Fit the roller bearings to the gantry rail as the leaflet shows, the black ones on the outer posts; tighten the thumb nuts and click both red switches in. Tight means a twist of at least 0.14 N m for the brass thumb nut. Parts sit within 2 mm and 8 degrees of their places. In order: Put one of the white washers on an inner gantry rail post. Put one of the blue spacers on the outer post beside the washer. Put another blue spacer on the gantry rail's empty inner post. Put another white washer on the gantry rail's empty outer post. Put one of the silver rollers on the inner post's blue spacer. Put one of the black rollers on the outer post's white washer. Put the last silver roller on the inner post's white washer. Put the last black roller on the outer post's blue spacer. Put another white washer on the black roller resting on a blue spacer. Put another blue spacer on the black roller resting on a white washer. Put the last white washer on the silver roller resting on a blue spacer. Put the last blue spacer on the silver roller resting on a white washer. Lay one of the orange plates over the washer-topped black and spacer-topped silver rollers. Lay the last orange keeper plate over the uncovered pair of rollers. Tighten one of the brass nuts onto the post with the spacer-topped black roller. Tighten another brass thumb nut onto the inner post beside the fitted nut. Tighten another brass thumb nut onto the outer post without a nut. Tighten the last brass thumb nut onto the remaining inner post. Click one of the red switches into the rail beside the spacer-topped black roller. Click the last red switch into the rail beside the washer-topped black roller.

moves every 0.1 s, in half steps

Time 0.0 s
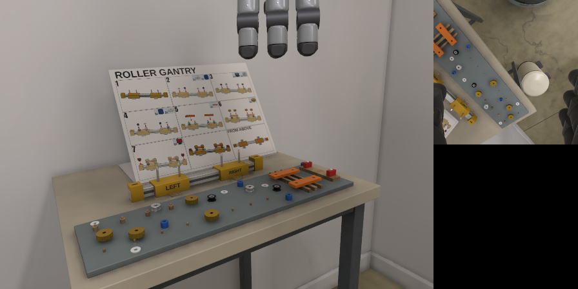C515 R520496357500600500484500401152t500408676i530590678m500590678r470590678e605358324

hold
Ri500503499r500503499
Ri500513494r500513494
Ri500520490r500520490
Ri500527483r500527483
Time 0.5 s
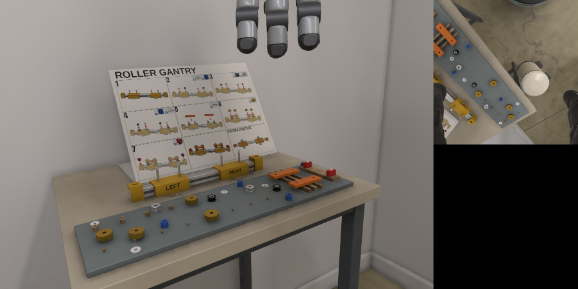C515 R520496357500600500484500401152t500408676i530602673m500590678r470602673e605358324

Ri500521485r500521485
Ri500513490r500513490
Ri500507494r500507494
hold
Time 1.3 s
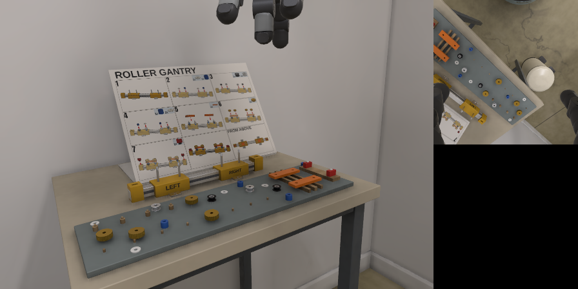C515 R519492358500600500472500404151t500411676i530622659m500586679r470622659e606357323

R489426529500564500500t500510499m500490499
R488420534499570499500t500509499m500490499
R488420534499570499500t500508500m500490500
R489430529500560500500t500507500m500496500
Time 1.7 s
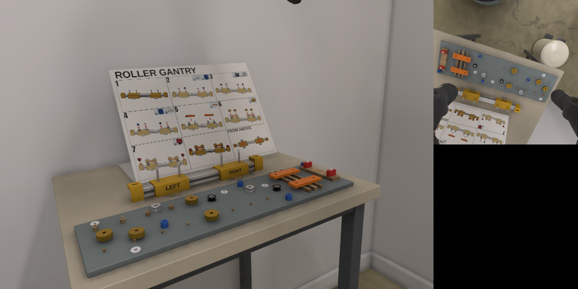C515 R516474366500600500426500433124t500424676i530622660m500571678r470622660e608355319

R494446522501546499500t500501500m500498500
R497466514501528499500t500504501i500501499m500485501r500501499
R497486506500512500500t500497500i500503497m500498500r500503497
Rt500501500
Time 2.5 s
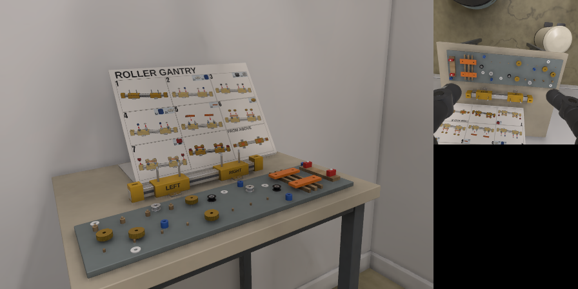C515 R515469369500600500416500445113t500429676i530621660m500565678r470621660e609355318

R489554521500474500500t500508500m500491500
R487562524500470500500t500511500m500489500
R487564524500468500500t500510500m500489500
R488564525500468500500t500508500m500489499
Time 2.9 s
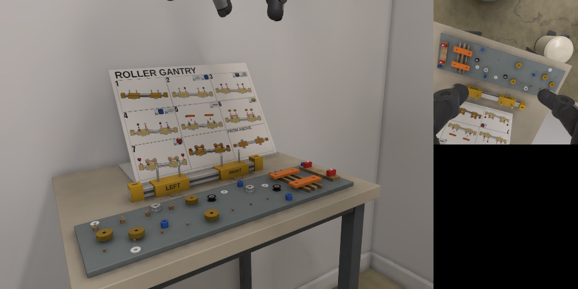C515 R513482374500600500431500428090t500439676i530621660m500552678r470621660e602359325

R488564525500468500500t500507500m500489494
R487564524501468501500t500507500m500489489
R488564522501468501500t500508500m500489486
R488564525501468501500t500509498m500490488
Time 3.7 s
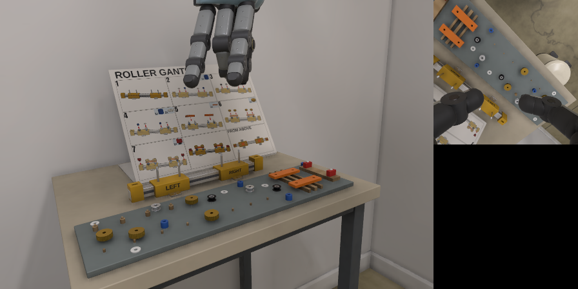C515 R507510384501600500472500404039t500462662i530621660m500524660r470621660e590372342

R488564525500468503500t500509493m500495500
R488564525501470501500t500507497m500495500
R487566524501470501500t500506500
R488564522500468500500t500505501m500498500
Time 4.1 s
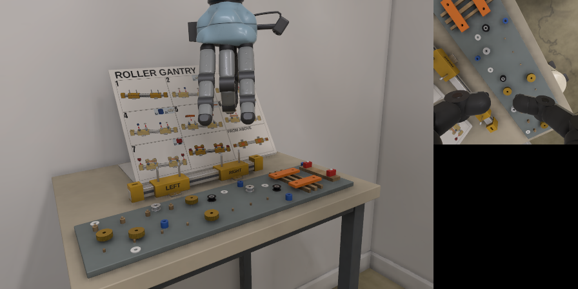C515 R504524389501600500495500400024t500471657i530621660m500518660r470621660e585381351

R489562524500468500500t500506501
R487564524501468501500t500506500
R487566524501468501500t500505500
R489564524501468501500t500505500
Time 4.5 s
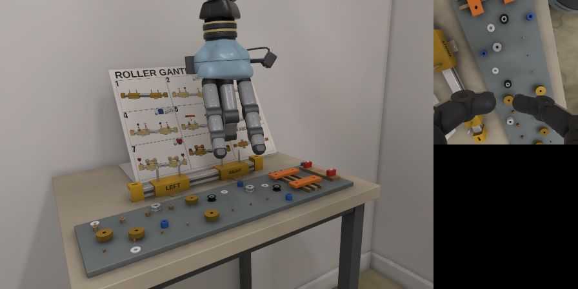C515 R501537395501600500519500402018t500477658i530621660m500518660r470621660e580391359

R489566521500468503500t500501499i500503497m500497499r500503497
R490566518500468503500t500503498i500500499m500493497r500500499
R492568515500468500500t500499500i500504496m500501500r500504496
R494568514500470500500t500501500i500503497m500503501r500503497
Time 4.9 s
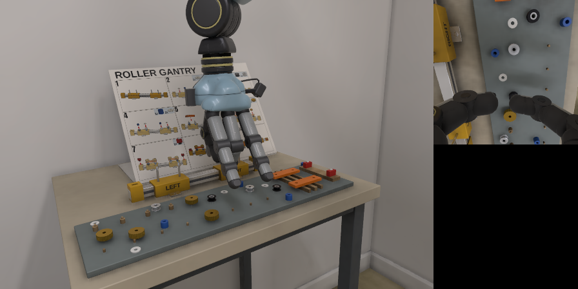C515 R499552399501600499542499409014t500478657i530618663m500516659r470618663e577402367

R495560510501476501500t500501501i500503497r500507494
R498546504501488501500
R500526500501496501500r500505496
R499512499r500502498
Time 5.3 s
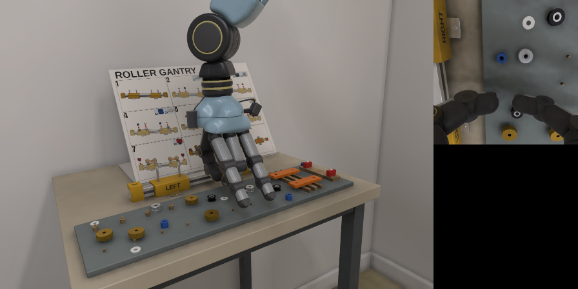C515 R499560400500600500550500413015t500479658i530616665m500518660r470624658e574409371

R500502500r500501499
Ri500506495
hold
R500482500t500496500m500504500
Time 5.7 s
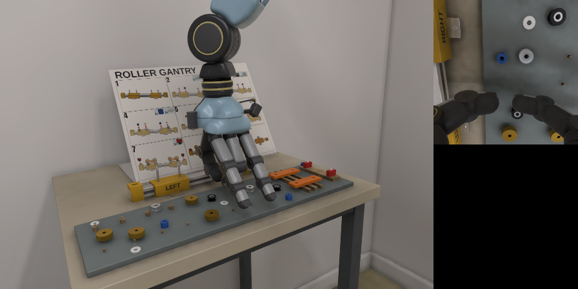C515 R499560400500600500549500413015t500479658i530618663m500518660r470624657e574410371

R500454500t500493500i500505496m500508500
R504424502t500492500i500505496m500508500
R507404504i500505496
R512398507i500504496
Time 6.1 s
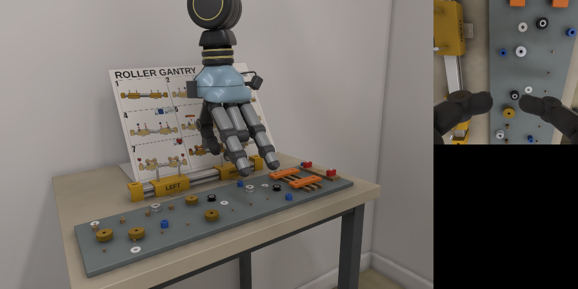C515 R500544400500600501549501413031t500472658i530623659m500526660r470624657e579401369

R517402509t500499500
R515420508i500503497
R512440507i500505496
R507466504
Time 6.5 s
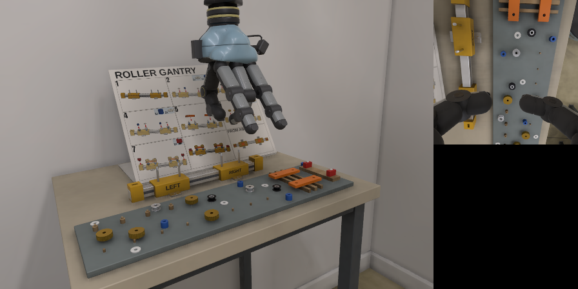C515 R503528402500600501549501413032t500471658i530624658m500527660r470624657e587391365

Ri500502498
hold
hold
R501502499
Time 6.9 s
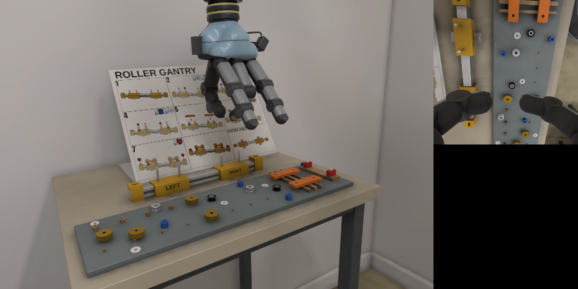C515 R503528402500600500549500413032t500471658i530625657m500527660r470624657e588390365

R499518487500510500500t500504500m500496500
R495540474500520500500t500505500m500495500
R490562460500528500500m500495500
R490574452500534500500t500503500m500495500
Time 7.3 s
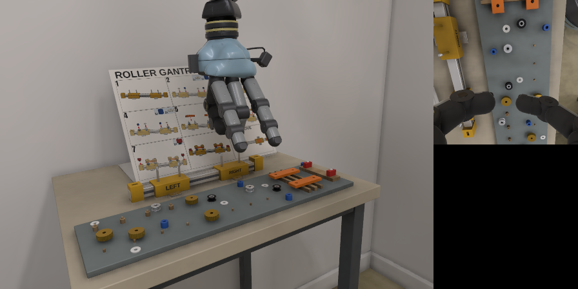C515 R502537396500600500535500406023t500475658i530625657m500522660r470624657e583392364

R489580450500538500500t500503500m500496500
R491582456500540500500t500503500
R494580467500536500500t500499500m500499500
R496572479501530501500t500502498i500497502m500495498r500498502
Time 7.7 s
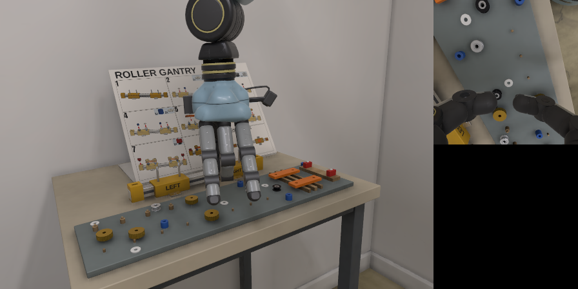C515 R500554388500600500508500400018t500477658i530625657m500519660r470624657e573399361

R498554489501518501500t500501499i500499500m500499500r500500499
R500536494m500498499
R500516500t500505499i500497503m500494498r500498502
Rt500500501i500502499m500501501r500503497
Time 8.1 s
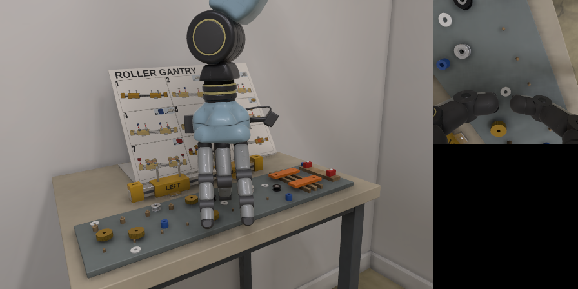C515 R500561387500600500503500400010t500480657i530622659m500514658r470620661e568404360

Rt500501501i500502499m500503502r500505496
hold
R501502501
R501512499m500501500
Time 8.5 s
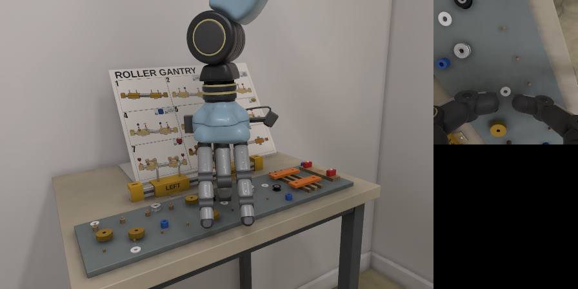C515 R500561387500600500503500400014t500480658i530625657m500518660r470624657e568404360

R501522499
R500524497
R500518500
R500510500
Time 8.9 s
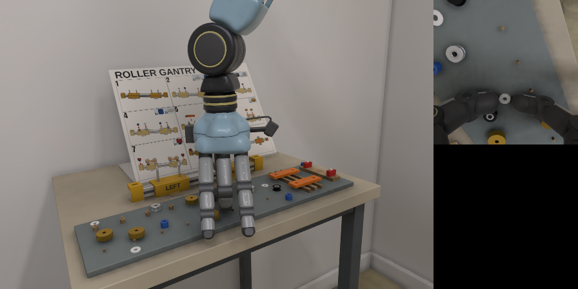C515 R500566386500600500503500400015t500480658i530625657m500518660r470625657e567407361

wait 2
Rt500503500m500497500
Rt500505500m500495500
hold
Rt500504500m500495500
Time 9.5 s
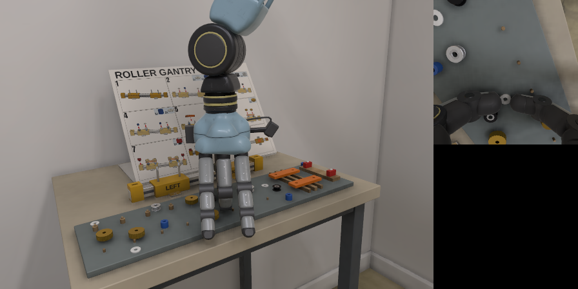C515 R500566387500600500503500400008t500483658i530625657m500515660r470625657e567407361

Rt500504500m500495500
Rt500500499i500499501m500498499r500499501
Ri500496503m500497498r500496504
Ri500494505r500494505
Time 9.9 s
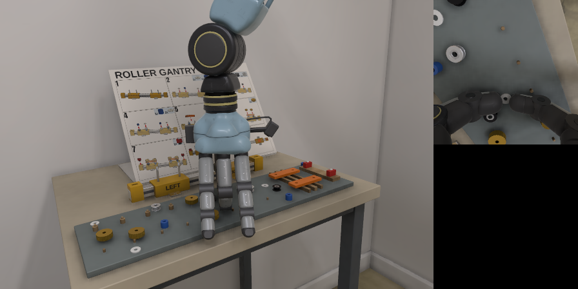C515 R500566386500600500503500400007t500484658i530624657m500514660r470624657e567407361

R500490500t500502499i500495504m500496498
R500470506i500492506r500497502
R499456525
R500452558i500494504m500497499r500502498
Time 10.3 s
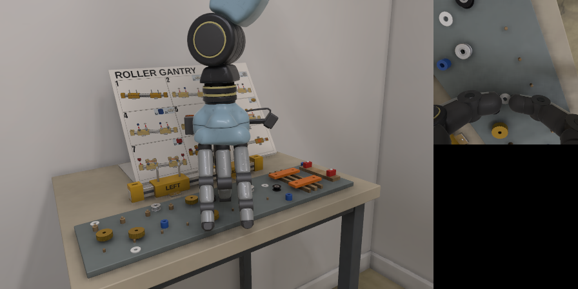C515 R500560388500600500503500400007t500483658i530615665m500514660r470613667e569404361

R499460583e523502528
R498470595499500499500i500497502
R498474595
R498474595
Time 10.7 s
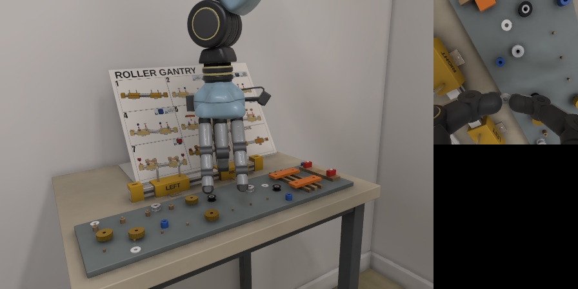C515 R500553407500600500503500400007t500483658i530611667m500514660r470611668e574406368

R499474592
R499478583
R498486565
R499498545
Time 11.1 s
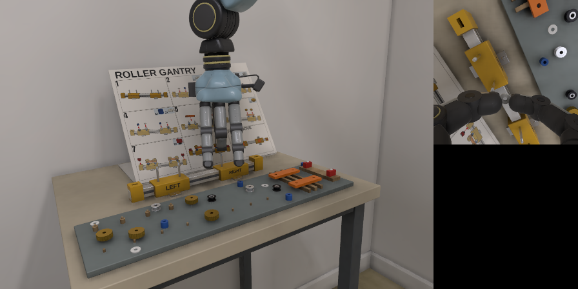C515 R499548425500600499503499400007t500483658i530610668m500514660r470611668e577411375

R501504524
hold
hold
hold
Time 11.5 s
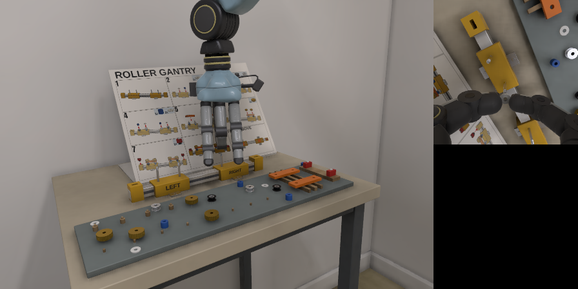C515 R499549428500600500503500400007t500483658i530610668m500514660r470611668e577413376

hold
R500506500
R500512500
R500516500
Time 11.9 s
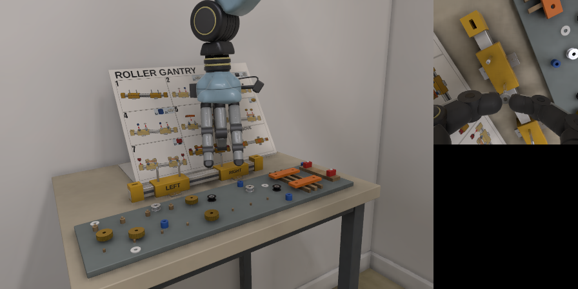C515 R499550428500600500503500400007t500483658i530610668m500514660r470611668e577414376

R500514500
R500512500
R500510500
R500514500
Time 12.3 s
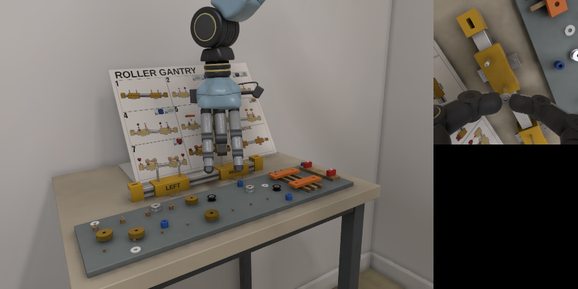C515 R499553428500600500503500400007t500483658i530610668m500514660r470611668e576416377

R500518500
R500522500
R500522500
R501522499
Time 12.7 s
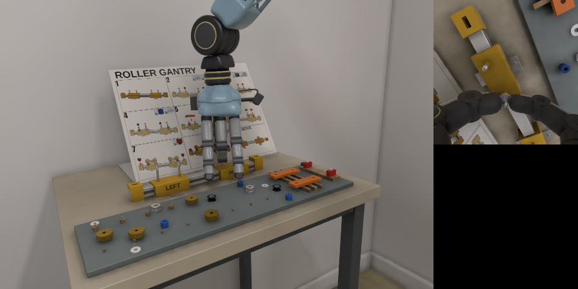C515 R499557428500600500503500400007t500483658i530610668m500514660r470611668e575418378

R500520497
R499516499
R500510500
hold
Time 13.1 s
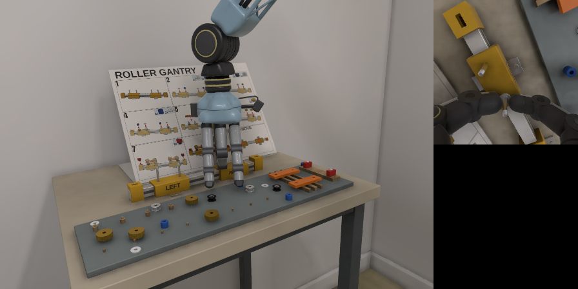C515 R499561428500600500503500400007t500483658i530610668m500514660r470611668e574420378

R501502499
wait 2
Rr500504497
Rt500501500m500499500r500502499
Rt500499500m500501500r500501500
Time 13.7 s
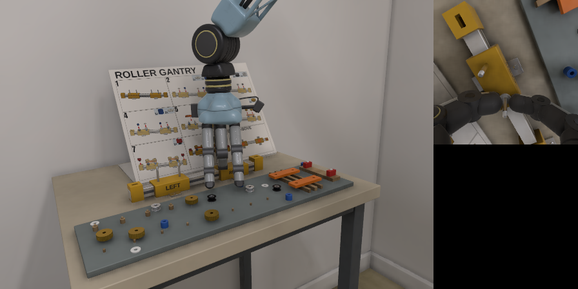C515 R499561428500600500503500400007t500483658i530610668m500514660r470611668e574420378

R500500500
Rt500498500m500502500
Rt500498500m500502500
Rt500496500m500504500
Rt500496500m500503500
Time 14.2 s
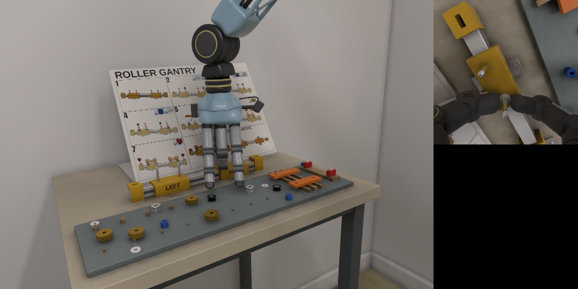C515 R499561428500600500503500400012t500481658i530610668m500516660r470611668e574420378

hold
hold
R500496500
R500478500t500501500
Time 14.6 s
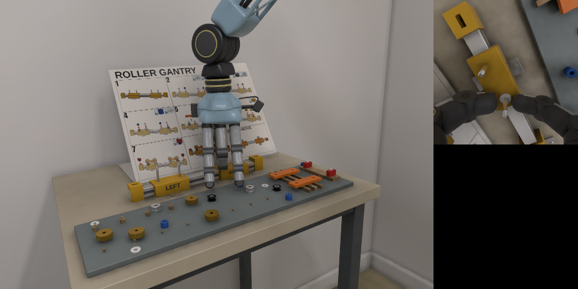C515 R499560428500600500503500400016t500478658i530610668m500518660r470611668e574420378

R502456496i500505497r500505496
R508442482500502500500i500509493r500508494
R517448465500504500500i500510492r500510492
R526480443500506500500i500508493r500509493
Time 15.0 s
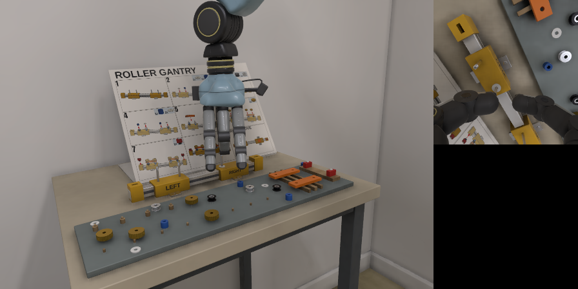C515 R502550423500600500501500400015t500479658i530620661m500518660r470618663e577411375

R533512427500508500500i500506495
R535530426499506499500r500505495
R529532437499506499500r500504496
R520530460i500501499
